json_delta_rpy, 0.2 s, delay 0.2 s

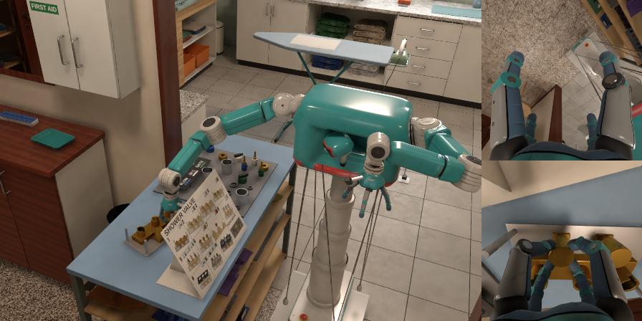R 426 -601 57, 0 0 -100, 55 -83 0, 29, tips 0 -22 122, 21 0 123, 0 21 123, -22 0 123. L 397 140 391, 0 0 -100, 0 -100 0, 126, tips 0 73 123, 73 0 123, 0 -73 123, -73 0 123. Base. Camera 1682 233 1348, -77 -33 -55, -41 91 2

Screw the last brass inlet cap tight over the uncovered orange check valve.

{"right": {"position": {"x": -0.2, "y": -0.3, "z": 0.8}, "rotation": {"roll": -0.1, "pitch": 0.0, "yaw": -23.8}, "grip": 0.11}}
